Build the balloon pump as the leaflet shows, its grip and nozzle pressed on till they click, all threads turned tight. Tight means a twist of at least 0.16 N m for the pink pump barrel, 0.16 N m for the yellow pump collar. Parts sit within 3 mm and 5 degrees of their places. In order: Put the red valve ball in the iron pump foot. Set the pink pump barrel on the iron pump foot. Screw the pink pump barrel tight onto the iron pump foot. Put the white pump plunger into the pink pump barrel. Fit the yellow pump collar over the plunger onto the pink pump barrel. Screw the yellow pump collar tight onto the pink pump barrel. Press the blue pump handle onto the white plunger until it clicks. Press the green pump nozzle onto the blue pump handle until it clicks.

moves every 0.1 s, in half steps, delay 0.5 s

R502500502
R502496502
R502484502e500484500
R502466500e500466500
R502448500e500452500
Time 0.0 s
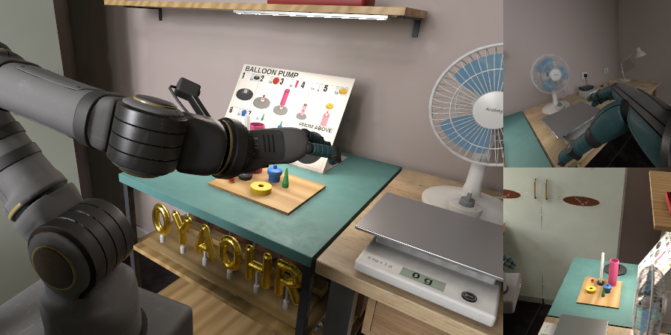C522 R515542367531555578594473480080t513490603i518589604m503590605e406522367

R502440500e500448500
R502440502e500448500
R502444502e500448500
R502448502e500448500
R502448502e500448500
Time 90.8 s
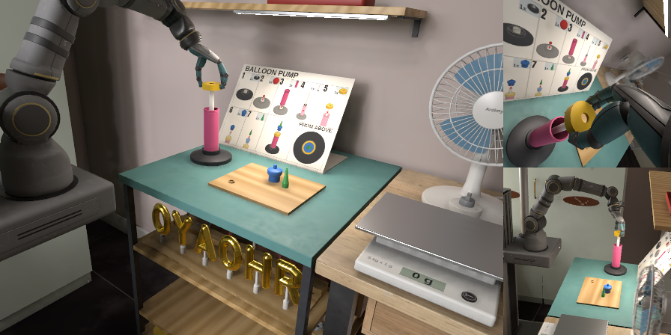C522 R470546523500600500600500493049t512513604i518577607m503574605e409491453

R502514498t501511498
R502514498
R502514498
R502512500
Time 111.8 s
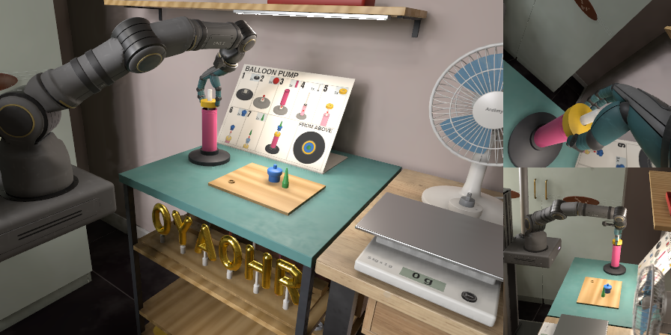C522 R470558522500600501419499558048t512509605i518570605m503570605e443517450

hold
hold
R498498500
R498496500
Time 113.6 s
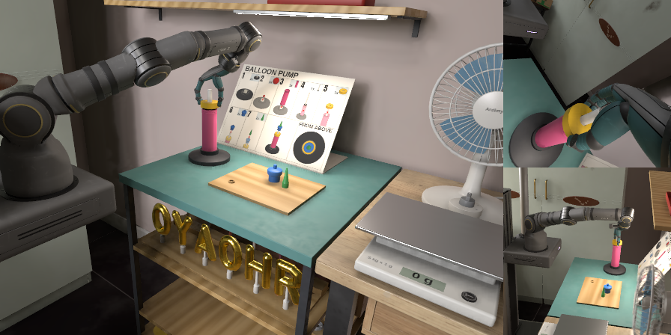C522 R470559522500600500406500535048t512509605i518570605m503570605e442525461

R502498500
hold
hold
Rt502514499
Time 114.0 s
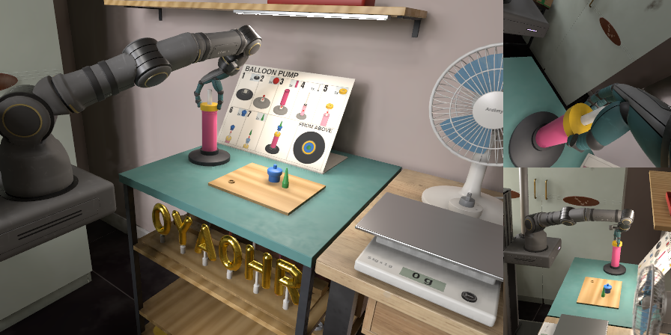C522 R470561522500600500406500535048t512509604i518571605m503570605e442525460

hold
R502500498500504500500t502517497i499489499m500494499
R500500498500512500500t502520497i499487499m500493499
R500500500500528500500t502521496
R500500500500552498500i500486499m501492499
R500500500500576498500
R500500502500598500500
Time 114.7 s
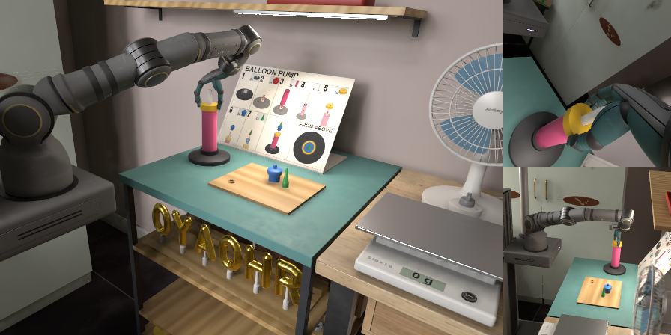C522 R470561522500600500406500535049t512509605i518571605m503570605e442525460

R500500502500612500500
R500500502500620500500
R500502502500624500500
R502502502500624500500
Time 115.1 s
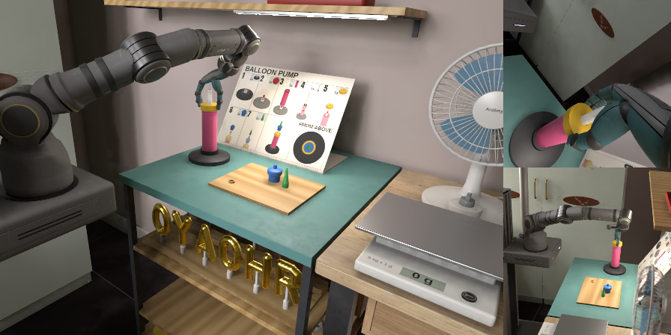C522 R470561522500600500413500549048t513510604i518571605m503570605e443521454

R502504502498622500500
R502504502498618498500
R504504500498616498500
R504504500500612500500
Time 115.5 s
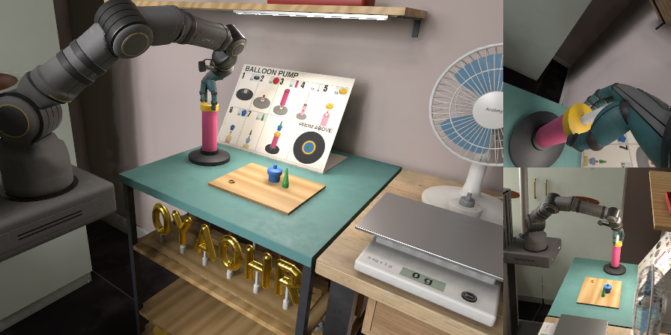C522 R470561522500600500459500591048t513509604i519570605m504570605e436505438

R504504500500610500500
R504502500498612500500
R506502500496616498500
R506502498496622498500
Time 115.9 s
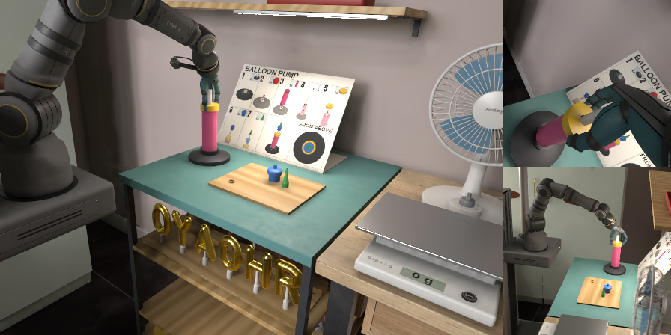C522 R470561522500600499523501597048t513509604i519570605m504570605e418491439

R506502498496624496500
R506502498496624498500e531544579
R506502498498624498500
R506502496498624500500i498488499m500495500
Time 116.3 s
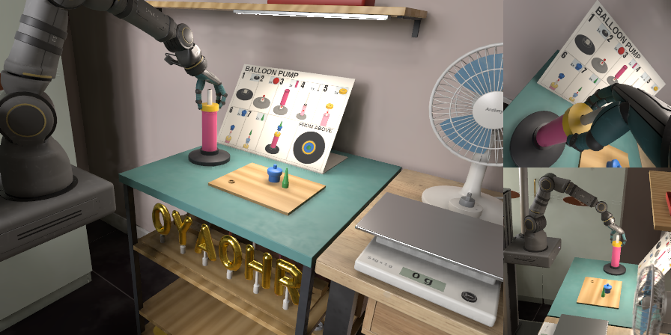C522 R470561523499600501584501554048t513509604i519570605m504570605e406488446

R504502496498624500500
R502502496498618502500
R502502496498608502500
R502502496498578502500
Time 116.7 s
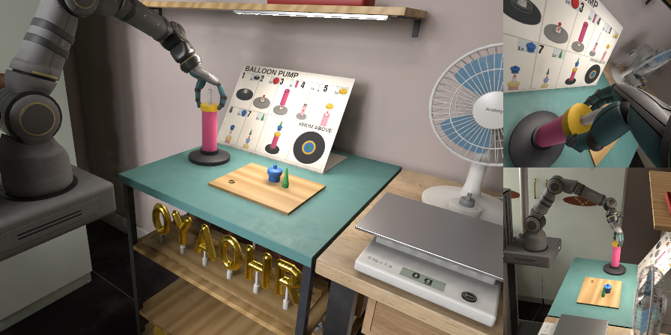C522 R470561523500600501599501483048t514508604i519569605m504569605e408493458

R502502496498544502500
hold
hold
R502502496
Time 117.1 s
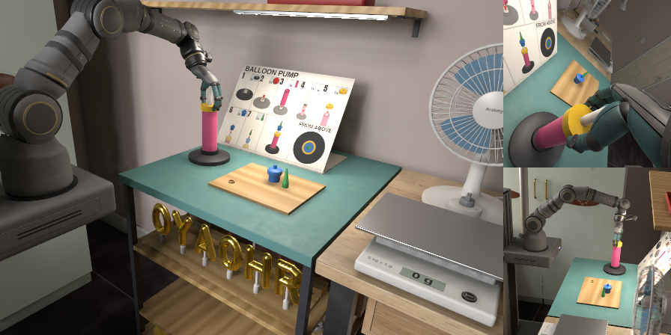C522 R470561522500600501561501421048t512508604i518569606m503569605e414506473

R502498498500500500500
hold
hold
hold
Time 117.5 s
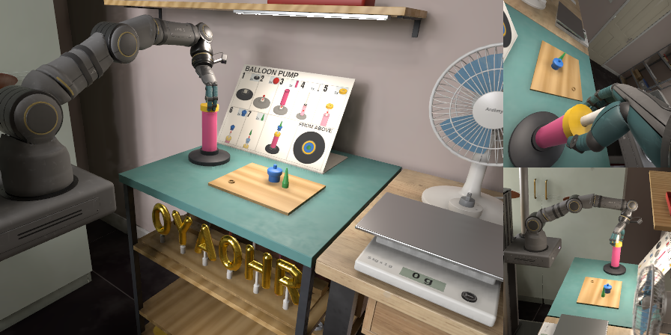C522 R470561522500600500530500405048t512508604i517569606m503569605e419517480

hold
R502502496500496502500t502513499i500494499m501497499
R502502496500490502500t500501500i500499500m500499500
R502502496500476502500t500499500i500501500m500501500
R502502498500456502500t500499500i500502500m500502500
R502502500500424502500t500499500i500503500m500503500
R500500500500396500500t499499500i500504500m500504500
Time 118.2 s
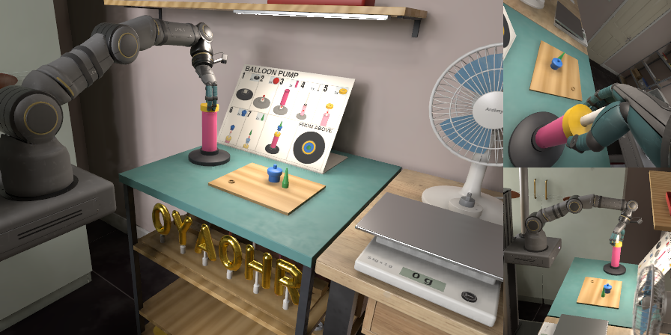C522 R470561522500600500529500404048t512508604i517569606m503569606e419517480

R498500500500378500500t499495500i500507500m500507500
R498498500500370500500t499496500i500505500m500505500
R498500500500368500500
R498500502500368500500t500501500
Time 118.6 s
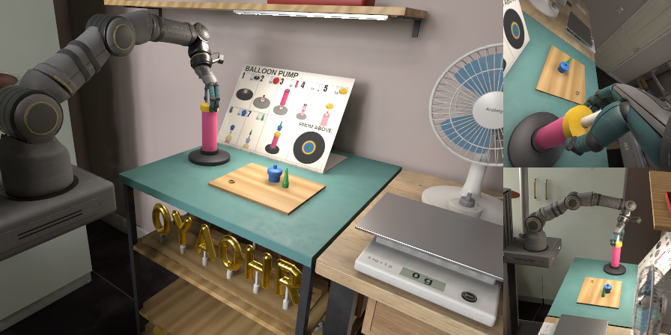C522 R471561522500600500545500411053t513504604i518570605m503570605e417513477

R498500502500370500500
R498500502500372502500
R500500500502378502500
R500500502502388500500
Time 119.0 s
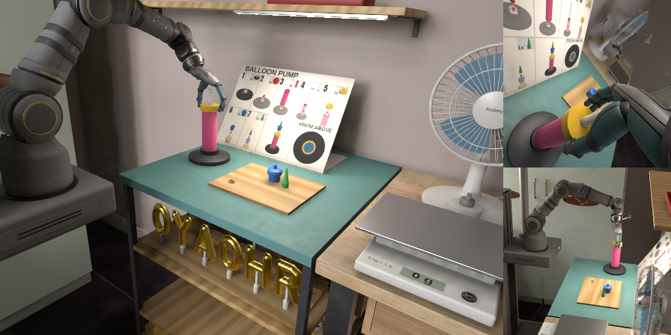C522 R471561522500600500593500463064t512500604i518576606m503576605e410497465

R502498502504394500500
R502500502502394500500e566516457
R502498502504390502500
R502496502504382502500
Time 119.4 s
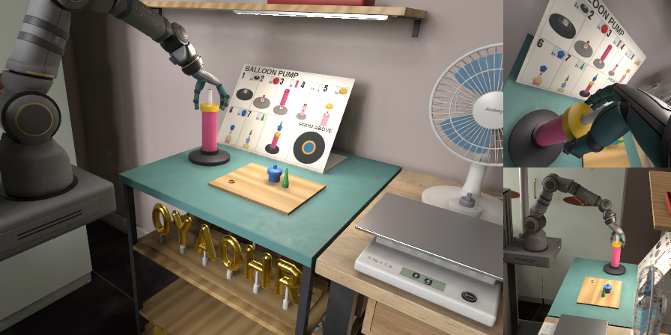C522 R470562522499600499591501540063t512501604i518577606m503577605e405489450

R500492502504376504500
R500494502504372504500
R502496500502370504500
R502498498502370502500
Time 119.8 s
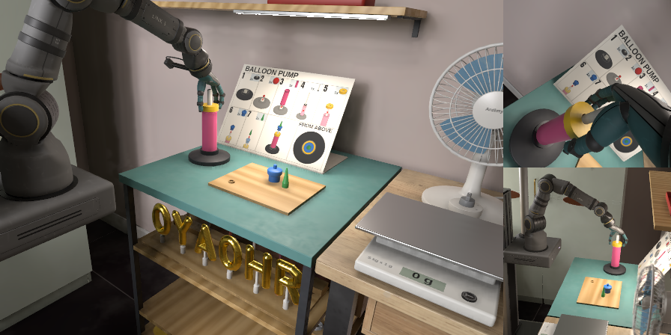C522 R470562522501600498548502588063t512501604i518577606m503577605e411489443

R502500496502372502500
R502502496500382502500
R500504496500400502500
R498502498498436500500
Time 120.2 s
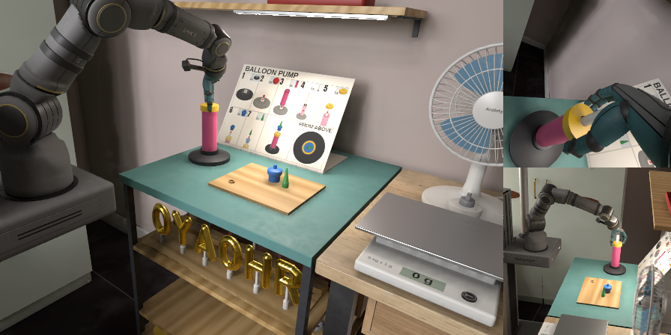C522 R470561523501600499485501599063t512501604i518577606m503577605e429498438

hold
hold
R500500500
hold
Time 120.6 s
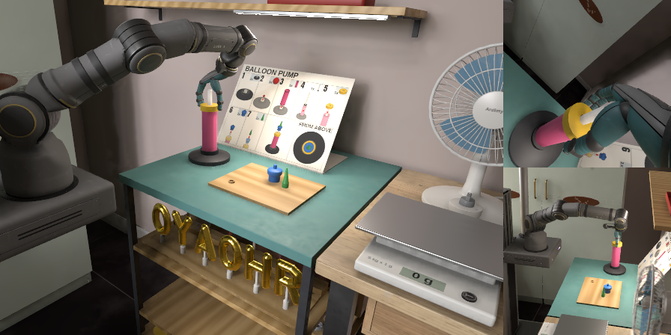C522 R470561522500600501415500553063t512501604i518577606m503577605e442516449

hold
R500500500500502500500t500505500i500498500m500497500
R500498500500504500500t500506500i500496500m500495500
R500498500500506500500t500506500
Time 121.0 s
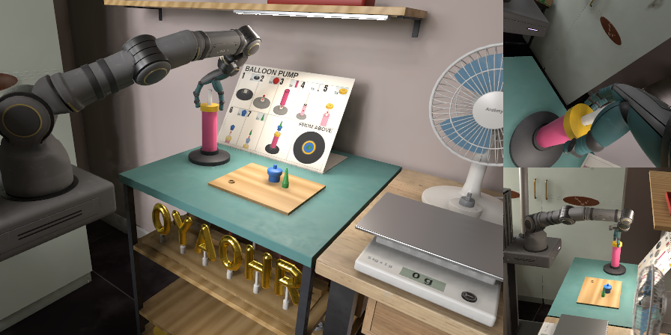C522 R470561522501600500406501535063t512501604i518577606m503577605e442524459

R500498500500508500500t500506500i500496500m500495500
R500500500500508502500t500505500i500496500m500495500
Rt500500501i500496500m500498500
R500500500500508500500t500503500i500499500
R500500500500510500500t501512499i500495500m500496499
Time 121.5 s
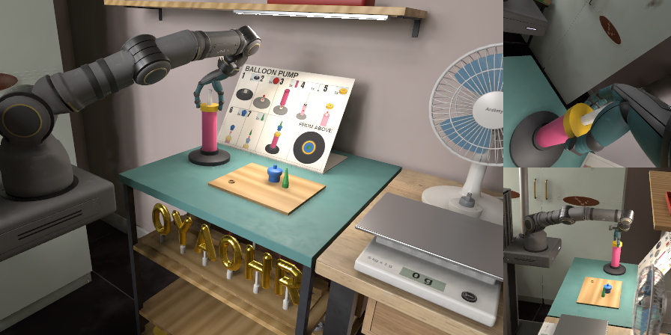C522 R470562522501600500407501536056t512505604i518574606m503573605e442524459

R502500498500520500500t502521497i500490499m500494499
R500500500500532500500t502522497i499488499m501493499
R500498502500556500500t502522496i499486498m501491498
R500498502500580500500
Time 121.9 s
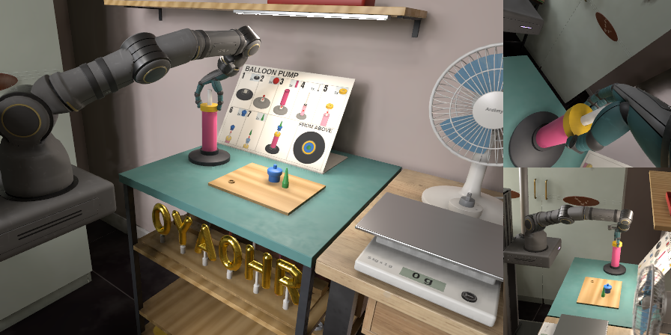C522 R470562522500600500408500540051t512507605i518571606m503571606e442523458

R500498502500604500500
R500498502500620500500
R500500502500630498500
R502500502500632498500
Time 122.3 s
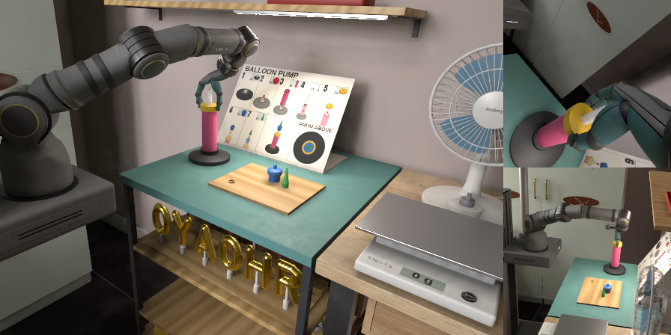C522 R470562522500600500413500550048t513510604i518570605m503571605e442520454

R504502502500632498500
R504504502500632500500
R504502500500624498500
R504502500500616498500
